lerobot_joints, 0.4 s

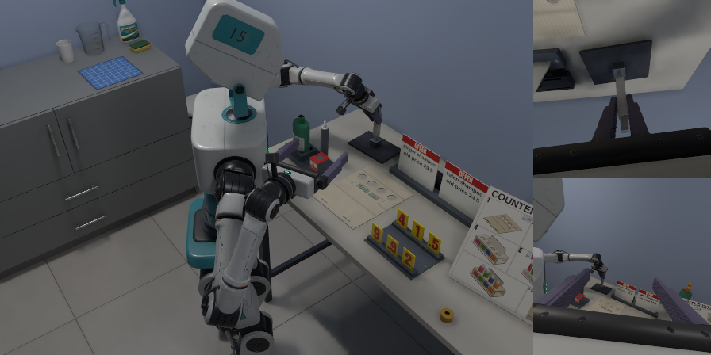R joints -18 59 85 136 -40 69 -11, 270 -250 480, 59 81 -7, 81 -59 4, 128. L joints 68 56 -63 106 -135 95 -103, 568 382 142, 46 35 -82, -59 80 0, 19. Torso joints 386. Base. Camera 115 -1384 1323, 1 78 -63, 100 -5 -4
{"right_j1.pos": -18.3, "right_j2.pos": 59.4, "right_j3.pos": 85.0, "right_j4.pos": 135.8, "right_j5.pos": -40.3, "right_j6.pos": 68.9, "right_j7.pos": -10.7, "right_grip.pos": 100, "left_j1.pos": 67.6, "left_j2.pos": 56.3, "left_j3.pos": -62.7, "left_j4.pos": 105.5, "left_j5.pos": -134.8, "left_j6.pos": 94.6, "left_j7.pos": -103.3, "left_grip.pos": 15, "t1.pos": 386.0, "forward.pos": 0.0, "left.pos": 0.0, "turn_left.pos": 0.0}

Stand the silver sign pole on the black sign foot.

{"right_j1.pos": -18.3, "right_j2.pos": 59.3, "right_j3.pos": 85.0, "right_j4.pos": 135.8, "right_j5.pos": -40.3, "right_j6.pos": 68.9, "right_j7.pos": -10.7, "right_grip.pos": 100, "left_j1.pos": 66.6, "left_j2.pos": 56.4, "left_j3.pos": -63.2, "left_j4.pos": 105.5, "left_j5.pos": -135.5, "left_j6.pos": 93.4, "left_j7.pos": -102.7, "left_grip.pos": 0, "t1.pos": 386.1, "forward.pos": 0.0, "left.pos": 0.0, "turn_left.pos": 0.0}
